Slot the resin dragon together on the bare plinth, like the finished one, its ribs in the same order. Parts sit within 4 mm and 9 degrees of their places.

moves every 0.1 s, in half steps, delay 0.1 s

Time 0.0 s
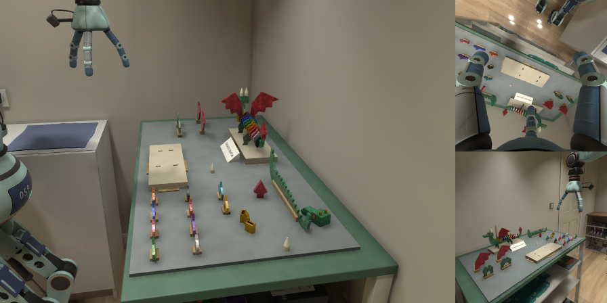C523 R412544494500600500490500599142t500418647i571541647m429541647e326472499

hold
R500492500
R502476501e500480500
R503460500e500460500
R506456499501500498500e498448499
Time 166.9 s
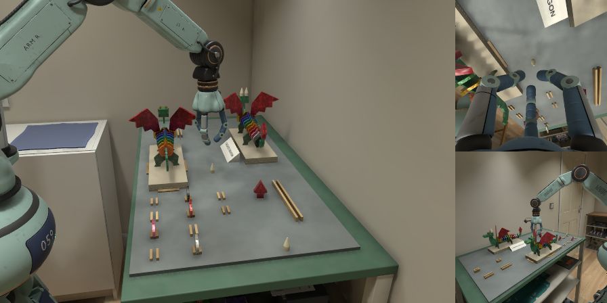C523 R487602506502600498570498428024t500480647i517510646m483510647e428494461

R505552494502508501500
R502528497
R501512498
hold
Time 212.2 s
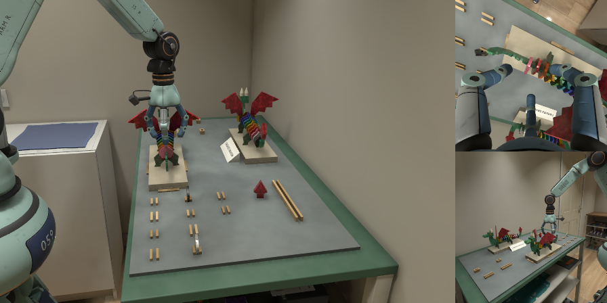C523 R456594496501600495495505600071t500456647i537522647m462522647e409475451

R507498518501528498500
R505496516500528500500
R507496518501528498500
R507498515501526498500
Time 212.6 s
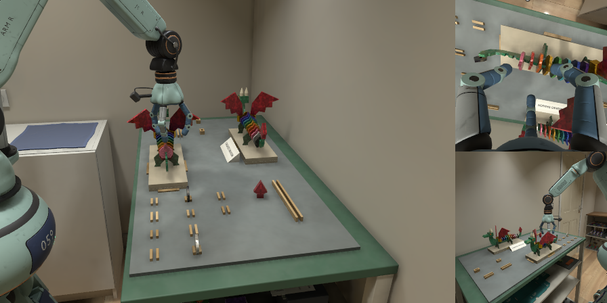C523 R457593500501600495516505599073t500456647i538523647m461522647e410477453

R506498512501522498500
R504502508500516500500
R502508504500508500500
R500508503500504500500
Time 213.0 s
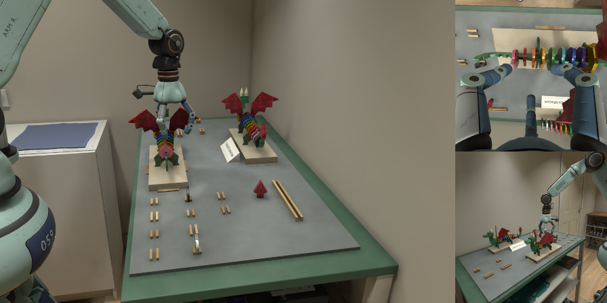C523 R458593503501600495532504595073t500456647i538523647m461522647e411478455

hold
hold
hold
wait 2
R503506502496500499500t500498500i502501500m499501500
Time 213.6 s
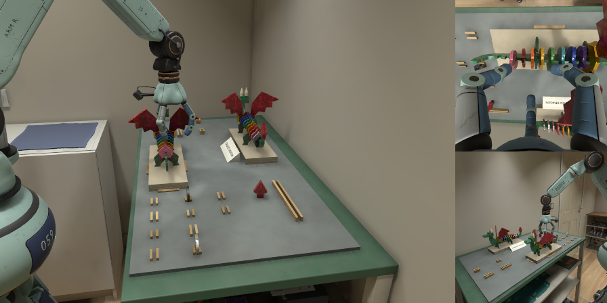C523 R458594503501600495534504594073t500456647i538523647m461522647e411478455

R502512504492500497500
R502514504494500498500
R499512502i501500500
R500514497510500503500
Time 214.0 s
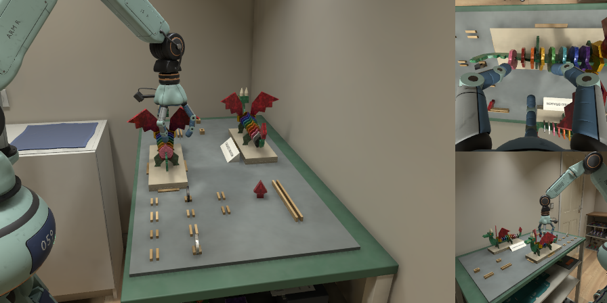C523 R459595504502600492534507594075t500454647i539522646m461523647e412480457

R501518496522500504500
R503520492526500505500i503502501
R502520491526500505500
R502518494522500504500i503502502
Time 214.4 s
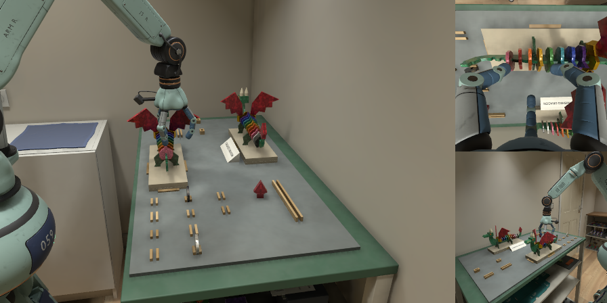C523 R459597503498600506534495594075t500454647i539522646m461523647e413478453

R501514498514500501500i503502502
R500512500508500499500
Ri500500501
hold
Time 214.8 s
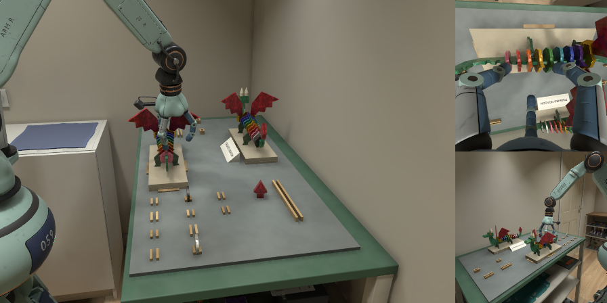C523 R459599503496598518534484593078t500454647i542525647m461523647e414477450

R502506501498500499500t500499500i499499500
hold
R500506500i498499500
Ri498498500
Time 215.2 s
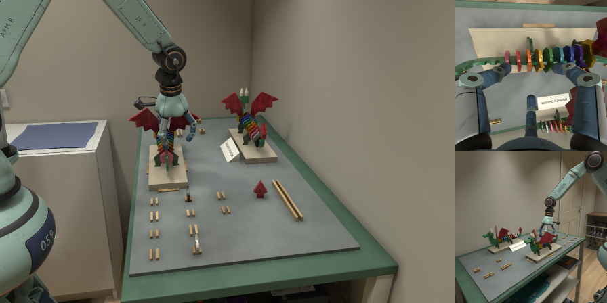C523 R459599503496598518534484593077t500454646i542524647m461523647e414477450

hold
Rt500498500
Ri498498500
R499504502
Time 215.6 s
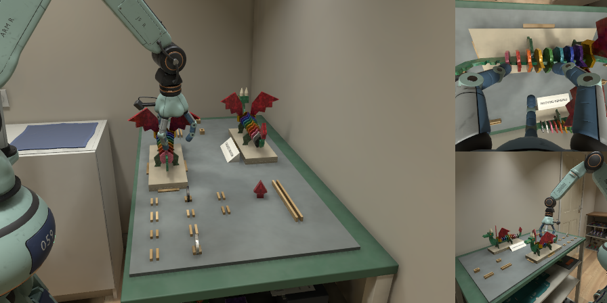C523 R459599503496598518534484593077t500454646i541524647m461523647e414477450

R497500500498500499500
R497492500497500498500i498498500
R498484499t500505501i494496500m505497500
R504478488498504499500t500512500i489494500m510494500
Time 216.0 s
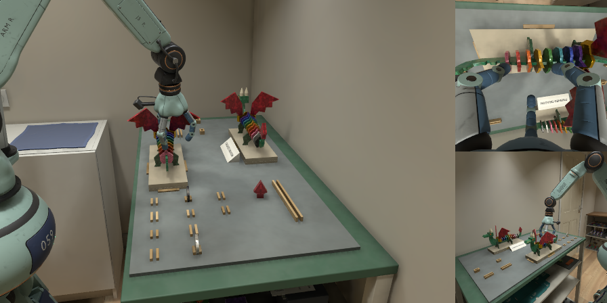C523 R458598503497599517534485593076t500453646i540523647m461523647e413477450

R510476470497510500500t500512500i489494500m510494500
R516480437497518500500t500512500i489494500m511494500
R522486412496526499500t500512500i489494500m511494500
R529488397494530501500t500512500i490494500m511494500
